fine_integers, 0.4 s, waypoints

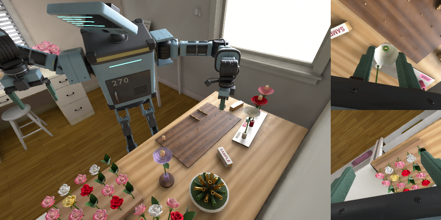R 320 -383 431, 0 0 -100, 0 100 0, 110. L 458 401 221, 0 0 -100, -73 68 0, 36. Base. Camera 1011 -84 780, -74 23 -63, 37 93 -9
32006,-38255,43144,5,-31401,-1,11000,45846,40088,22142,-12587,28755,-32,3607,0,0,0

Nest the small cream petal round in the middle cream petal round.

31985,-38225,43172,4,-31401,-1,11000,52846,48082,27452,-12586,28742,21,3348,-6,-11,0
